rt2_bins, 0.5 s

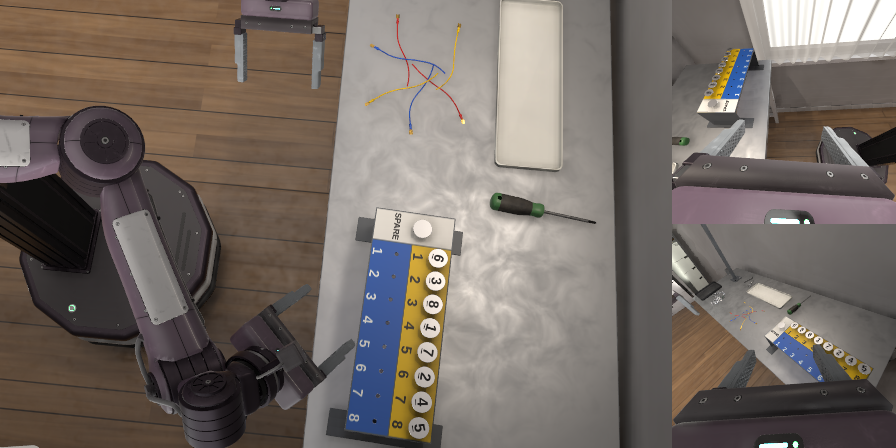R 621 -302 359, 51 62 -60, 70 -70 -14, 82. L 511 88 286, 2 -76 -65, -99 8 -13, 110. Camera 655 -448 1277, -3 29 -96, 100 10 0

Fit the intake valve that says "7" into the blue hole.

0 200 129 180 110 118 140 151 128 128 128 128 128 128 0
